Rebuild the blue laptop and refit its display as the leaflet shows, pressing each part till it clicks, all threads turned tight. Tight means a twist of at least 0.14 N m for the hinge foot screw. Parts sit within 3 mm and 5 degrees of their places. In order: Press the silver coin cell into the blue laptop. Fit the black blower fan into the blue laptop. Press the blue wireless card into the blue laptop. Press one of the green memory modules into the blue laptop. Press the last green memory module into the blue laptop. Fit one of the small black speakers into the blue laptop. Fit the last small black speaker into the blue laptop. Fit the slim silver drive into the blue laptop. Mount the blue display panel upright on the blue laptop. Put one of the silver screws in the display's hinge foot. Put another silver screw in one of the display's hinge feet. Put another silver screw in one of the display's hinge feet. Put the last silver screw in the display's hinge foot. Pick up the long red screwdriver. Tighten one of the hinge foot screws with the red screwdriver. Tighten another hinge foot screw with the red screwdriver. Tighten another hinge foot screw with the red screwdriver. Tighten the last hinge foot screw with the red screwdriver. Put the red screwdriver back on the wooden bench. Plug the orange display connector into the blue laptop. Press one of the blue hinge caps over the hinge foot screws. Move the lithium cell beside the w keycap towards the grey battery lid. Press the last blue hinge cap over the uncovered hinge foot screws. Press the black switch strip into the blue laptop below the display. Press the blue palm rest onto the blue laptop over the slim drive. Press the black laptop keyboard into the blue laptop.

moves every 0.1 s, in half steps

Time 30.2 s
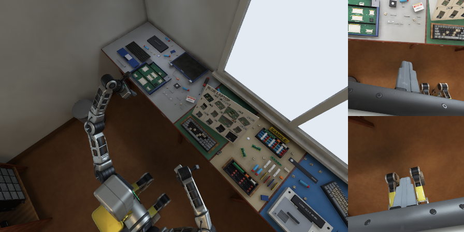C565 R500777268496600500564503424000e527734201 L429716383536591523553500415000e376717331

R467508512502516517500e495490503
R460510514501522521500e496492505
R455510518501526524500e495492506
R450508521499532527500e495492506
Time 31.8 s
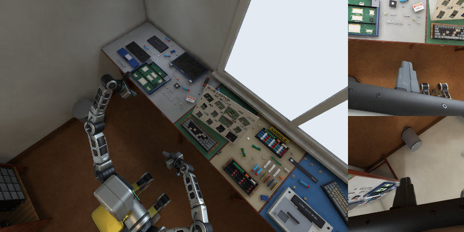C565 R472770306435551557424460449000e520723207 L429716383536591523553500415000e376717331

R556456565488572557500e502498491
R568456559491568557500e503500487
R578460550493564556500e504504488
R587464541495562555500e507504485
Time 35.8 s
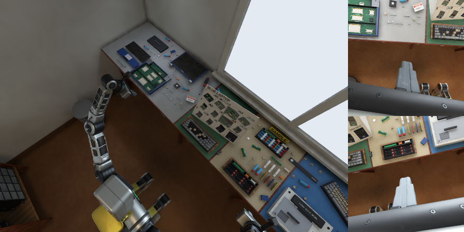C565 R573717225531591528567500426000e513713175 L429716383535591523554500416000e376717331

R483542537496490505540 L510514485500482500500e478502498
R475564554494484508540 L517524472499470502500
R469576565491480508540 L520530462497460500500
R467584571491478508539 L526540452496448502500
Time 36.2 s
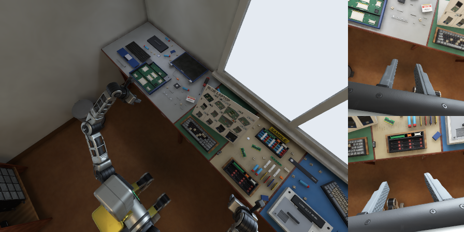C565 R568731237523594526576499435083e516717175 L433722376528591530573500431035e371718331

R465584572491478508500 L529546441496440502500
R467584571490478510500 L534550432496434502500e503490493
R467584571488478508500 L534552432496430502500e516482490
R467586571489478507500 L535554431494430501500e530480491
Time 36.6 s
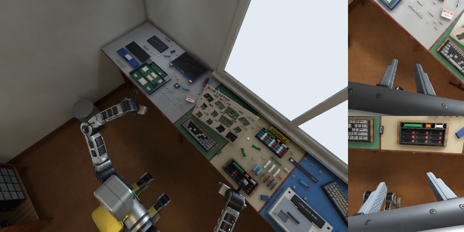C565 R560749252513597521586500448083e520721180 L440733362510592537597500474035e371717330

R467586571489478507500 L535554431494430501500e542478490
R467584571489478507500 L535552428496430499500
R467582571488478506500e510514562 L535552428496430499500
R467584571489478504500e508516567 L535554428494430498500
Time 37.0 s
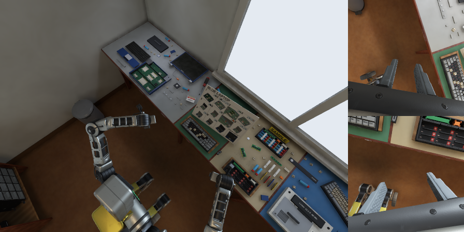C565 R553767267506599514593500463083e523725192 L448744347491593535597500525035e381712328

R467584571489478504500e507522572 L535554428495430496500
R468584569488478506500e503528577 L536552426497430498500
R469582570489478504500e499530581 L535550428497434498500
R472578564489480501500 L531546435497440498500
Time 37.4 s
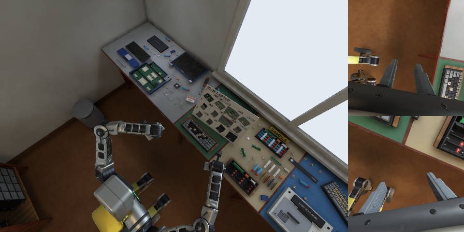C565 R546786282501600506598500479083e524730208 L455755331477594524574500568035e394709324

R475568557489482501500 L528540443497446498500
R479552545493486502500 L523532455498458496500
R486536530496492502500 L517524465498468496500
R493518515498496499500 L512516476498476499500
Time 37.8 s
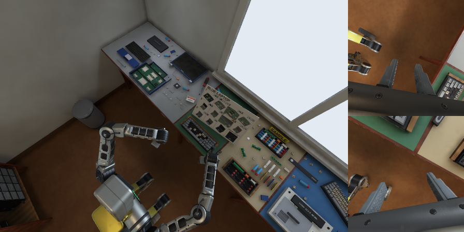C565 R542796291500600500599500488083e522737221 L460762322473595516551500586035e402709322

L508510483498484499500
R500500500500500500500 L505504491
hold
L500500500500500500500
hold
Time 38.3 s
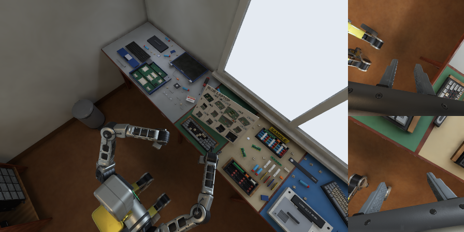C565 R542796291500600500599500488083e521737222 L461763321473595514546500589035e404709321

R500498500 Le499494494
R500490500e497486500 L500490500e499486494
R500474500e497470500 L500474500e500472497
R500458500e499460502 L500458500e500460500
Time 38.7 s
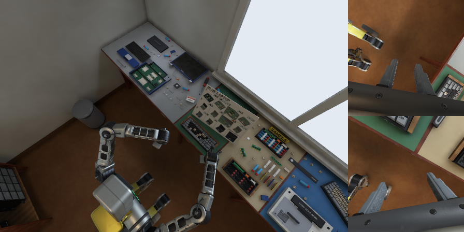C565 R542792291500600500599500488083e521734222 L460759321473595514546500589035e404706320

R500450500e500454500 L500450500e500456500
R500450500e500454500 L500450500e501456498
R500452500e500456500 L500454500e501456498
R500460500e500458500 L500460500e500458500
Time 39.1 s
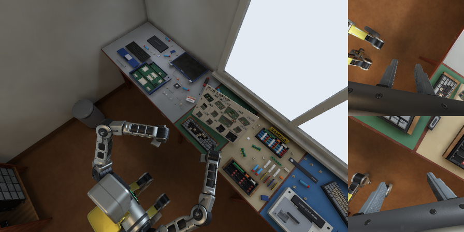C565 R542781291500600500599500488083e521724222 L461748321473595514546500589035e404697320

R500472500e502462501 L500472500e500462503
L500488500
hold
hold
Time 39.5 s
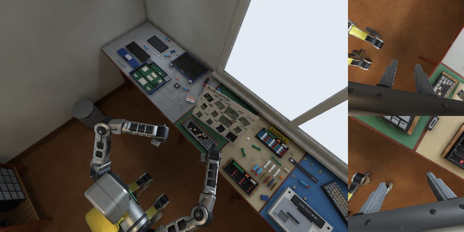C565 R542779291500600500599500488083e521720222 L461746321473595514546500589035e404692321

hold
L500498500
hold
B505500498
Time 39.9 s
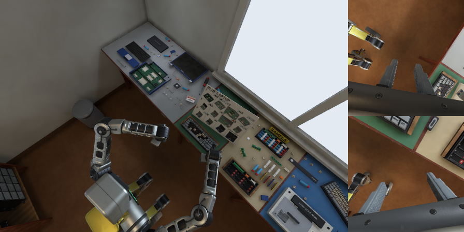C565 R542779291500600500599500488083e521720222 L461746321473595514546500589035e404692320

B514500494
B523500489
B532500485
B540499482
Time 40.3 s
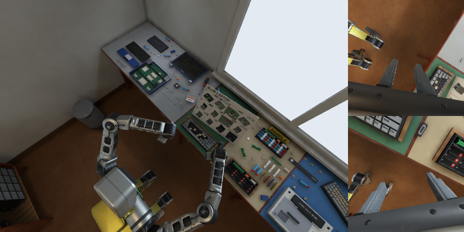C565 R552779294500600500599500484083e528720225 L472746326473595515550500587035e413692327

B548499479
R503502500 B554499476
B559499473
B564498471
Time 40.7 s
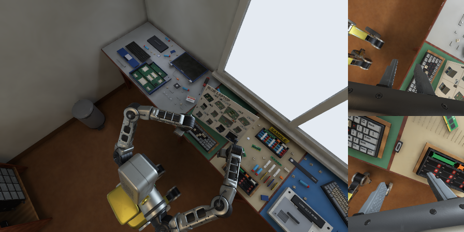C565 R572779298500600500598500478083e545720231 L494746336474595517555500584035e438692341

L503500500 B567498469
B570498468
B570498468
B570498468
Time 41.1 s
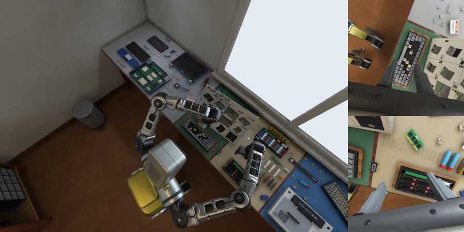C565 R605779301500600500595500468083e568720237 L532746347476595519563500577035e472692357

B569498469
B567498470
B563498472
B557498474
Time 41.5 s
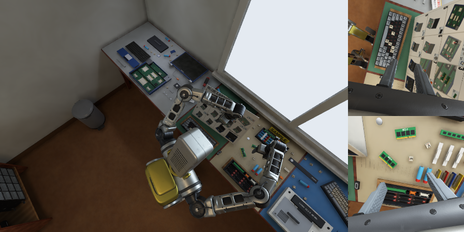C565 R630779302500600500592500460083e591720241 L560746354478595521569500572035e506692369

B551499476
B545499479
B537499483
L497500500 B529500487
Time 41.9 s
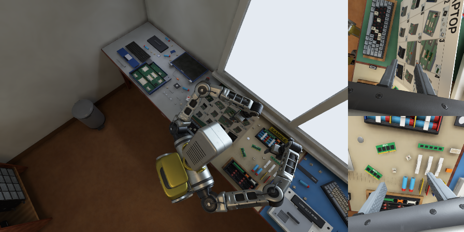C565 R651779301500600500589500454083e606720243 L585746357479595523574500567035e530692376

B520500491
B511500495
hold
hold
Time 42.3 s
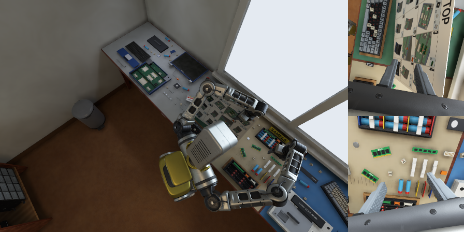C565 R655779300500600500588500453083e611720243 L590746357479595523575500566035e537692377

R499498502
hold
hold
hold
R479514488
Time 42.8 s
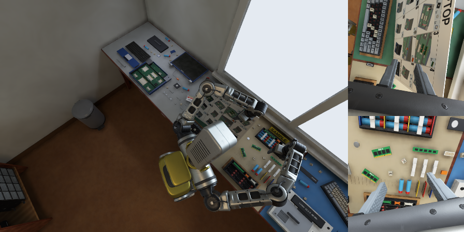C565 R655779301500600500588500453083e611720243 L590746357480595523575500566035e536692377

R455528477
R435540463500502500500
R424548457e494490431 L502502494
R418552455e490490433 L517510472
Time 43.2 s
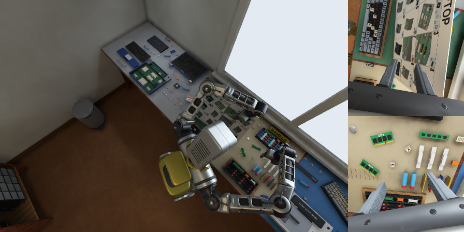C565 R643787294501600500588500452083e610718230 L590746357479595523575500566035e537692377

R418550455499502502500 L535520446
R423548456 L550528422
R427546460500502503500 L557534410
R441536468 L561538405
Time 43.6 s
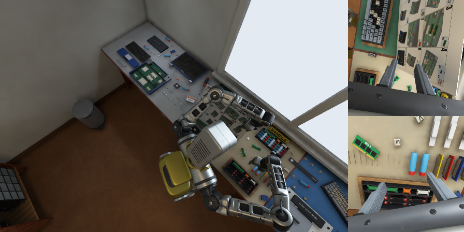C565 R626797284500600500587500451083e609718218 L599751342479595523575500566035e549695366

R456526478 L564542407e567534413
R478514490500500500500 L566558427
R493504497 L567576454
L562590496500498500500
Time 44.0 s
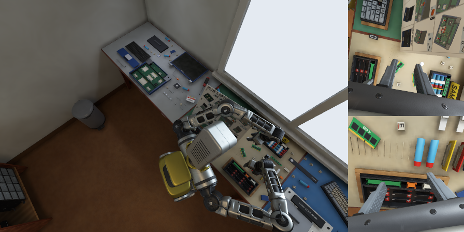C565 R620801281500600501587500451083e608719215 L611761327479595523575500566035e563705350

L556598529
L550600550
L546600555
L546598555
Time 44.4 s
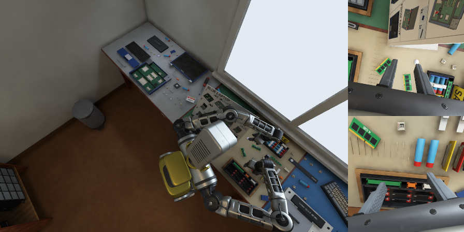C565 R620801281500600500587500451083e608719215 L624785335478595523574501567035e570721350

L544594551
L531582538e514578498
L517566524
R500500500 L507536511
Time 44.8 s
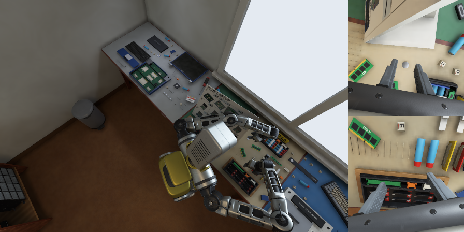C565 R620801281500600500587500451083e608719215 L631802343478595523574501567035e574737349

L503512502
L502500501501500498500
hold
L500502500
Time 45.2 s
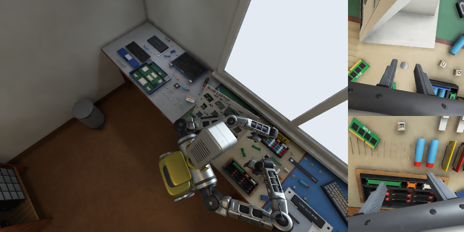C565 R620801281500600500587500451083e608719215 L631804343479595523574500567035e574738349

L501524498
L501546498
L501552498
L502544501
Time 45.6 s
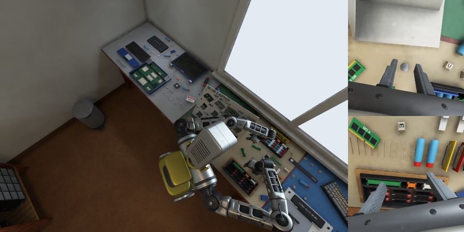C565 R620801281500600500587500451083e608719215 L632811343479595523574500567035e575743347

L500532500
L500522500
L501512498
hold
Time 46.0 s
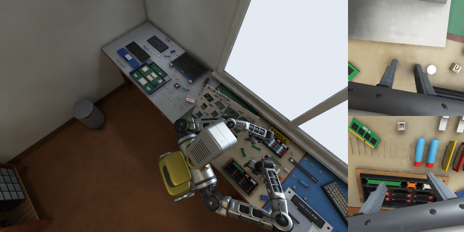C565 R620801281500600500587500451083e608719215 L631816343479595523574500567035e575747346

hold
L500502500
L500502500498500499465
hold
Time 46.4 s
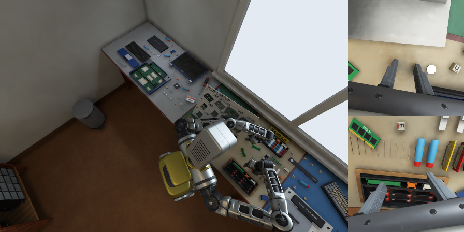C565 R620801281500600500587500451083e608719215 L632816343479595523574500567017e575747347

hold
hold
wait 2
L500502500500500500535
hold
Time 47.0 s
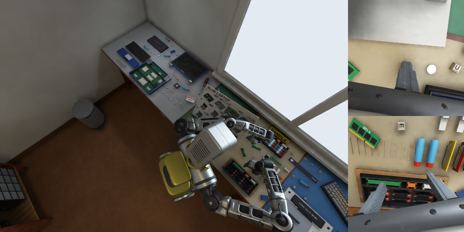C565 R620801281500600500587500451083e608719215 L632816343480595523574500567000e575747347

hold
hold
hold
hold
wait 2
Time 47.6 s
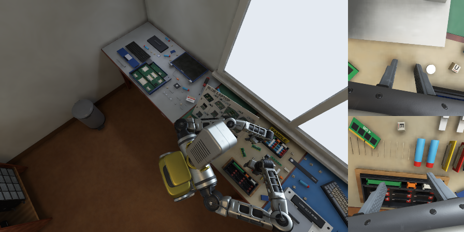C565 R620801281500600500587500451083e608719215 L632816343480595523574500567035e575747347

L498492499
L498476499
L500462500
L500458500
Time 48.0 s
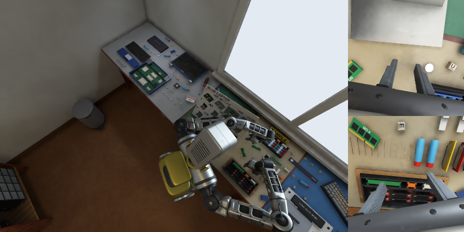C565 R620801281500600500587500451083e608719215 L632812343480595523574500567035e575744348

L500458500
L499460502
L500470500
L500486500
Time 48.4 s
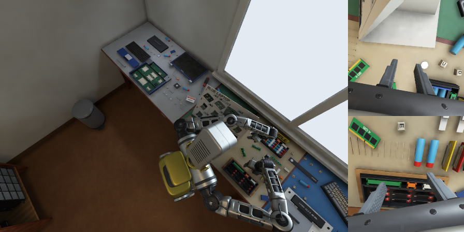C565 R620801281500600500587500451083e608719215 L631804343480595523574500567035e574739350

hold
L500500500
hold
L504490498501502498500
L507472495502510497500
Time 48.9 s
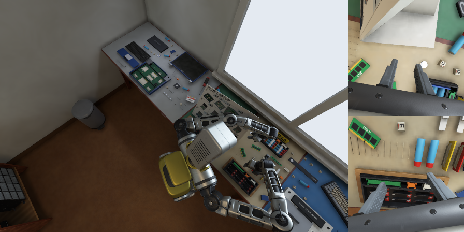C565 R620801281500600500587500451083e608719215 L631803343480595523574500567035e574738349

L513460487503522493500
L522460482506536487500
L532466472508548483500
L540472466508556481500
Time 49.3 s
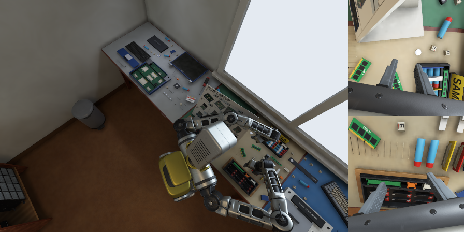C565 R620801281500600500587500451083e608719215 L636795339495595530588490546035e573731349

L549488465513560487500
L559508471525558497500
L545522495529554508500e515558446
L514524540523550516500e503528515
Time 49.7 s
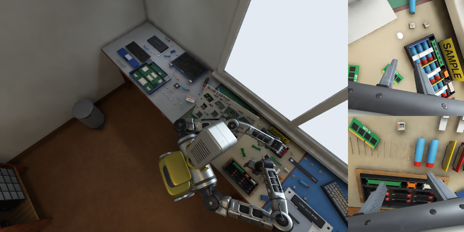C565 R620801281500600500587500451083e608719215 L647795333513590542599484503035e575736340

L488520582516544518500
L474516597513540518500
L474520581509530515500
L482530555505518509500
